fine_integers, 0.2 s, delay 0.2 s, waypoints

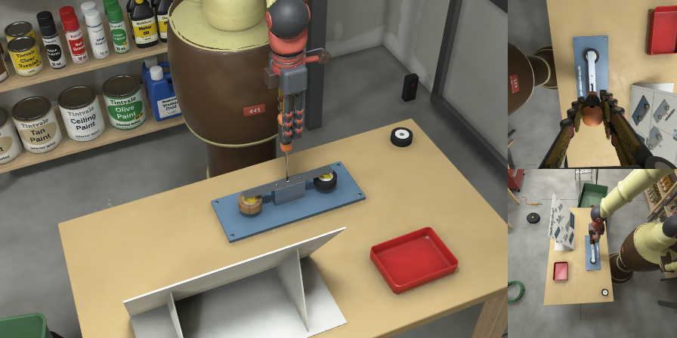R 469 8 244, 1 0 -100, 100 9 1, 31. Base. Camera 1492 -328 1166, -70 17 -70, 28 96 -4
46922,795,24397,21109,23156,51,3053,0,0,0

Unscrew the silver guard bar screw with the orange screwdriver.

46854,742,23961,21015,23193,113,2085,72,79,1
